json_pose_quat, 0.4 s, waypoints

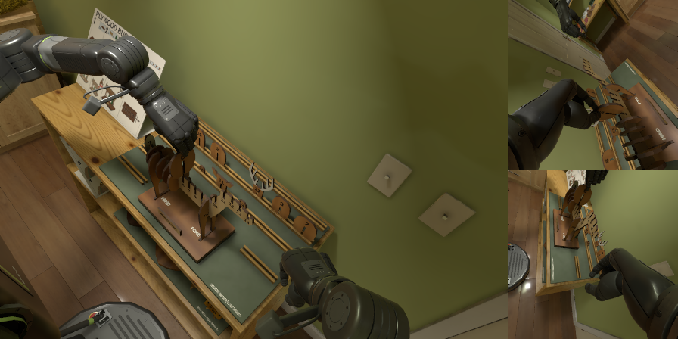R 376 -352 1155, 0 0 -100, 57 82 0, 5, tips 15 33 124, 16 61 126, 6 44 74, -10 40 66, -21 39 60. L 435 19 1164, 26 -3 -97, -5 100 -5, 0, tips 15 -38 124, 16 -54 125, 7 -45 65, -10 -42 58, -22 -42 52. Base. Camera 145 -382 1703, 54 36 -76, 68 -72 14
{"right": {"position": [0.376, -0.352, 1.155], "rotation": [0.001, 0.298, 0.954, -0.001], "gripper": 0.005, "thumb": [0.015, 0.033, 0.124], "index": [0.016, 0.061, 0.126], "middle": [0.006, 0.044, 0.074], "ring": [-0.010, 0.040, 0.066], "little": [-0.021, 0.039, 0.060]}, "left": {"position": [0.435, 0.019, 1.164], "rotation": [0.130, -0.026, 0.991, -0.020], "gripper": 0.000, "thumb": [0.015, -0.038, 0.124], "index": [0.016, -0.054, 0.125], "middle": [0.007, -0.045, 0.065], "ring": [-0.010, -0.042, 0.058], "little": [-0.022, -0.042, 0.052]}, "base": [0.000, 0.000, 0.000]}

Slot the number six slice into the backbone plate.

{"right": {"index": [0.015, 0.061, 0.126], "ring": [-0.010, 0.041, 0.065], "little": [-0.020, 0.039, 0.059]}, "left": {"position": [0.436, 0.018, 1.142], "rotation": [0.125, -0.021, 0.992, -0.015], "thumb": [0.016, -0.044, 0.122], "index": [0.017, -0.048, 0.123], "middle": [0.007, -0.045, 0.064], "ring": [-0.010, -0.041, 0.058], "little": [-0.021, -0.041, 0.053]}}
